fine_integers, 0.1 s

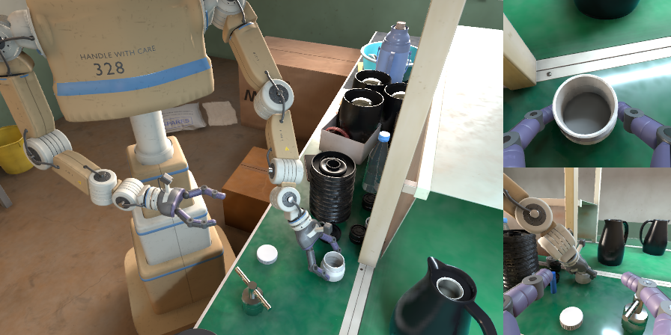R 397 96 210, 55 84 -5, 84 -55 0, 76, tips 0 -47 146, 0 46 147. L 561 362 31, 56 37 -74, 54 -84 -1, 58, tips 0 37 146, 0 -38 146. Camera 1020 -46 861, -72 28 -63, 38 93 -2
39695,9559,21035,-16712,-9026,-15866,7612,0,-4669,14594,0,4603,14659,56093,36205,3060,-26436,-7656,-10126,5802,0,3708,14555,0,-3755,14629

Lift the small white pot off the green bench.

39687,9574,21037,-16706,-9017,-15867,7622,0,-4663,14591,0,4642,14659,55964,35830,4343,-26503,-7547,-10142,4290,0,1927,14260,0,-1058,14031
